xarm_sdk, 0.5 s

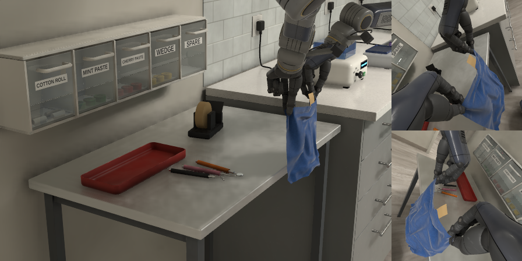R 294 -39 1027, 6 6 -100, 69 72 8, 0, tips 15 40 125, 24 48 125, 7 49 126, -10 43 56, -22 41 51. L 305 118 1028, 3 -5 -100, -49 87 -6, 0, tips 15 -41 126, 25 -49 126, 9 -50 127, -10 -43 56, -22 -42 51. Base. Camera -152 1496 1443, 44 -84 -31, -89 -46 -1
right.set_servo_cartesian([294.4, -39.1, 1027.5, 175.3, 0.1, 136.4])
right.set_gripper_position(0)
right.move_thumb(14.5, 40.5, 124.9)
right.move_index(24.1, 48.0, 124.9)
right.move_middle(6.7, 48.6, 126.1)
right.move_ring(-9.7, 42.7, 55.7)
right.move_little(-21.8, 41.4, 50.9)
left.set_servo_cartesian([305.2, 117.6, 1028.0, -176.8, 0.2, -150.3])
left.set_gripper_position(0)
left.move_thumb(15.5, -40.5, 125.9)
left.move_index(25.2, -49.5, 125.5)
left.move_middle(8.5, -50.4, 127.2)
left.move_ring(-10.5, -42.6, 55.7)
left.move_little(-22.1, -41.8, 50.8)
base.move(0.0, 0.0, 0.0)

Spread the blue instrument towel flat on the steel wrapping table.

right.set_servo_cartesian([352.1, -42.5, 1000.1, 175.5, -0.1, 134.6])
right.move_thumb(16.5, 55.5, 119.5)
right.move_index(21.8, 41.9, 122.3)
right.move_middle(5.5, 41.0, 122.0)
right.move_ring(-10.7, 42.4, 55.9)
right.move_little(-21.2, 40.5, 51.6)
left.set_servo_cartesian([363.3, 116.4, 1000.8, -176.6, 0.4, -149.3])
left.move_thumb(16.0, -58.2, 120.0)
left.move_index(21.9, -41.3, 122.7)
left.move_middle(5.9, -40.7, 122.2)
left.move_ring(-10.3, -42.4, 56.0)
left.move_little(-21.3, -41.0, 51.5)
base.move(-0.1, 0.2, 0.0)
